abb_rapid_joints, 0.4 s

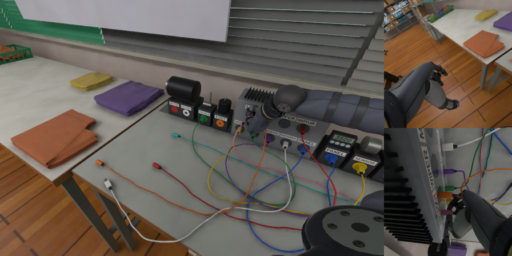R joints 53 101 -56 118 -108 54 40, 488 -515 929, 94 -21 -29, -28 7 -96, 1, tips 12 36 105, 18 58 109, 7 45 63, -10 43 56, -22 42 51. L joints 111 87 -71 119 -91 91 -123, 428 384 1091, 9 -24 -97, -94 -34 -1, 51, tips 15 -2 124, 15 -92 125, 6 -43 74, -10 -40 66, -21 -39 59. Torso joints 577. Base. Head -31 38. Camera 123 -41 1302, 68 -41 -61, -51 -86 0
T_ROB_R: MoveAbsJ [52.7,100.6,-56.3,118.0,-107.7,54.2,40.0], vmax, fine, tool0;
T_ROB_R: g_MoveTo 0.9;
T_ROB_R: Set_thumb [11.7,36.0,105.5];
T_ROB_R: Set_index [18.2,58.4,108.5];
T_ROB_R: Set_middle [6.5,45.3,62.7];
T_ROB_R: Set_ring [-10.0,43.1,56.2];
T_ROB_R: Set_little [-22.2,42.0,51.1];
T_ROB_L: MoveAbsJ [111.5,87.0,-71.2,119.3,-91.3,91.4,-123.1], vmax, fine, tool0;
T_ROB_L: g_MoveTo 50.8;
T_ROB_L: Set_thumb [15.1,-1.6,124.2];
T_ROB_L: Set_index [14.9,-91.5,125.1];
T_ROB_L: Set_middle [5.6,-43.2,74.4];
T_ROB_L: Set_ring [-9.7,-39.9,66.3];
T_ROB_L: Set_little [-21.1,-38.9,59.4];
Set_torso [577.4];
Set_base [0.0,0.0,0.0];
Set_head [-31.0,38.0];

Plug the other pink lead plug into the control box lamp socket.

T_ROB_R: MoveAbsJ [52.6,100.0,-56.1,115.5,-106.7,54.0,37.8], vmax, fine, tool0;
T_ROB_R: g_MoveTo 0.0;
T_ROB_R: Set_thumb [21.2,61.1,87.3];
T_ROB_R: Set_index [24.8,31.0,87.5];
T_ROB_R: Set_middle [6.5,44.5,62.6];
T_ROB_R: Set_ring [-10.1,43.2,56.1];
T_ROB_R: Set_little [-21.9,41.9,51.2];
T_ROB_L: MoveAbsJ [111.5,86.4,-71.2,119.4,-91.5,91.6,-122.6], vmax, fine, tool0;
T_ROB_L: Set_thumb [15.8,-1.5,124.3];
T_ROB_L: Set_index [15.2,-91.4,125.0];
T_ROB_L: Set_middle [5.6,-43.2,74.5];
T_ROB_L: Set_little [-20.8,-38.8,59.5];
